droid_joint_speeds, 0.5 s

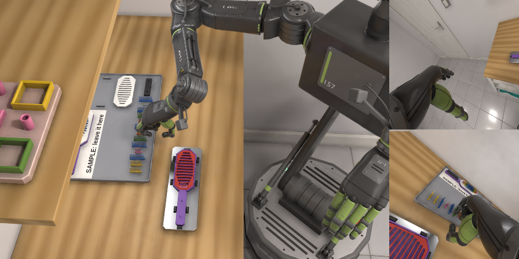R joints 81 64 -88 115 48 -94 101, 475 -349 65, 0 0 -100, 65 -76 0, 16, tips 17 25 106, 17 68 108, 7 43 74, -10 41 66, -21 39 59. L joints 117 49 -76 106 85 -98 56, 463 200 351, 0 0 -100, -100 0 0, 96, tips 15 12 123, 21 -106 124, 4 -106 125, -13 -107 122, -28 -104 102. Torso joints 345. Base. Camera 938 278 1087, -43 -44 -79, -70 71 -1

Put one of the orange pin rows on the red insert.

[-0.14, 0.56, 0.02, -0.05, -0.05, 0.52, -0.42, 0.83, 0.000, 0.000, 0.000, 0.000, 0.000, 0.000, 0.000, 0.000, 0.000, 0.000, 0.000, 0.000, 0.000, 0.000, 0.000, -0.01, 0.00, 0.00, 0.00, 0.00, 0.01, 0.00, 0.00, 0.000, 0.000, 0.000, 0.000, 0.000, 0.000, 0.000, 0.000, 0.000, 0.000, 0.000, 0.000, 0.000, 0.000, 0.000, 0.002, 0.000, 0.000, 0.000]
